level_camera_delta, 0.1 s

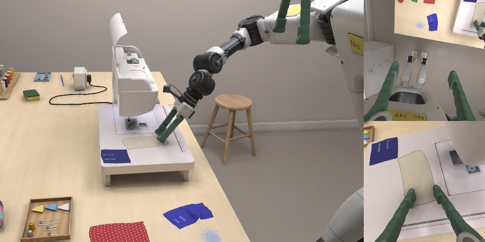R -43 658 1374, -57 82 -10, -17 0 98, 45. L 290 189 1034, 0 100 0, -20 0 98, 124. Camera 1517, 2 40 92, 100 -6 0

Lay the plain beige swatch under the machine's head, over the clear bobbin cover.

R495502530500504500501 L500500500
